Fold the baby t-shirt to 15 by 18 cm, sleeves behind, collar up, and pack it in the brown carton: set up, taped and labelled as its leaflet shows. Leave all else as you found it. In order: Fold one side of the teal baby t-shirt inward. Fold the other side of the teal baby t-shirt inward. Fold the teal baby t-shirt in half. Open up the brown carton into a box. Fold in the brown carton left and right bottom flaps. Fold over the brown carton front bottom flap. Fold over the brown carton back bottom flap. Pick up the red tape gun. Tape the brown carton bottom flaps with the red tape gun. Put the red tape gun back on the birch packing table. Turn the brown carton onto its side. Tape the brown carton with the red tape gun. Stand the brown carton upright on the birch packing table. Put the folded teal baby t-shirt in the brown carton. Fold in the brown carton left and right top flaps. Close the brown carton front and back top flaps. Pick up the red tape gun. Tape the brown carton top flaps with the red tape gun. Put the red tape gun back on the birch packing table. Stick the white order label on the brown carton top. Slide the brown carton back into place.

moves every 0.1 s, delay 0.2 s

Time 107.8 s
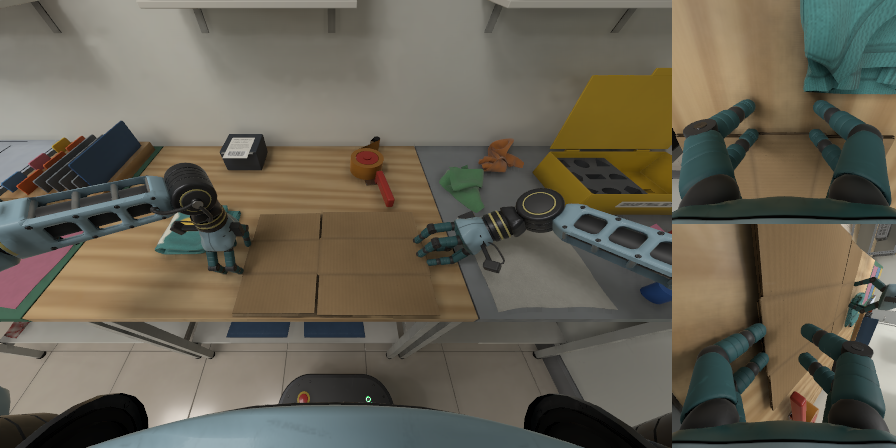C551 R553613322424565501435424500035t519474631i519525631m481525631r481474631e625556254 L439619323499600500501500600060t518538631i519462631m481462631r481538631e382551274 E500552

R496488498t500505499i500492498m500493498r500509498
R496487499m500492498
R495486499t500505499 Lm500500501
R495486499t500505500i500496500m500496500r500508499 Lr500500501
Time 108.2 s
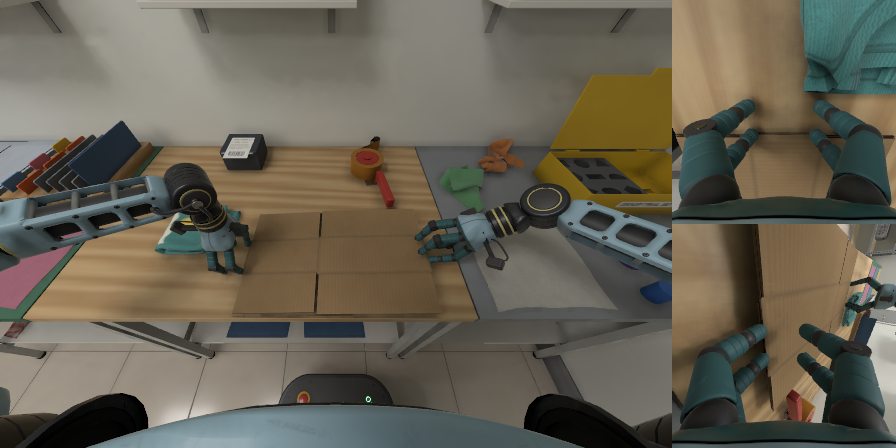C551 R553610322424565501435424501030t518475630i519522630m481522630r481476630e625555254 L439619323499600500501500600060t518538631i519462631m481462631r481538631e382551274 E500552

R494486499i500498500r500507499
R493486499499499501500t500502500i500501501m500501501r500504500
R492486499t500501500i500503501m500503501r500502500
R491486499i500504501m500504501r500501500
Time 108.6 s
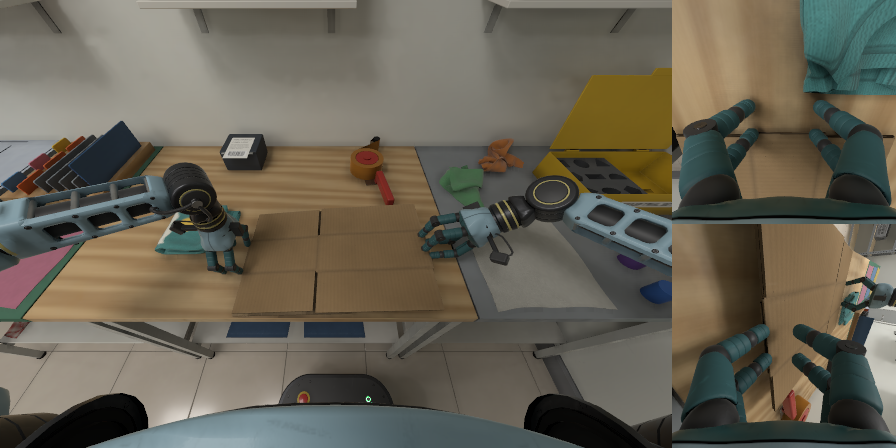C551 R553606322424565501435424501023t518477630i519517629m481517629r481478630e625554253 L439619323499600500501500600060t518538631i519462631m481462631r481538631e382551274 E500552

R492489498t500501500i500504501m500504501r500501500
Rr499501500 Lr500501500
Rt500502500i500503500m500503500
Ri500502500m500502500
